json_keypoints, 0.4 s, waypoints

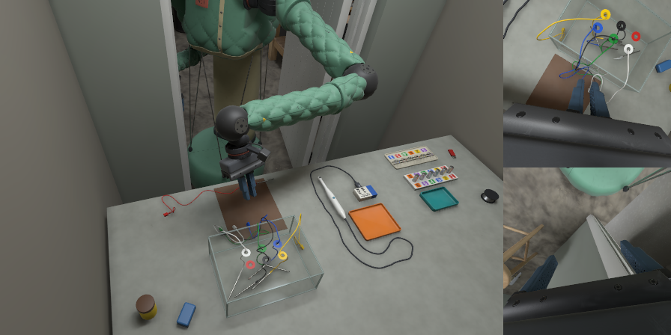R 306 -158 674, 13 10 -99, -18 98 8, 110. L 868 496 973, 22 37 -90, 87 -49 1, 12. Camera 1409 685 1678, -65 -23 -72, -39 92 6
{"right": {"points": [290.9, -170.4, 792.1, 318.1, -221.8, 668.6, 294.4, -94.4, 678.8]}, "left": {"points": [842.3, 451.9, 1081.6, 882.1, 488.1, 973.2, 854.4, 503.6, 972.9]}}

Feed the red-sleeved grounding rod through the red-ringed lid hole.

{"right": {"points": [290.9, -170.3, 792.0, 318.1, -221.7, 668.5, 294.5, -94.3, 678.7]}, "left": {"points": [759.1, 332.9, 1056.4, 793.8, 369.3, 946.3, 765.1, 382.9, 946.4]}}
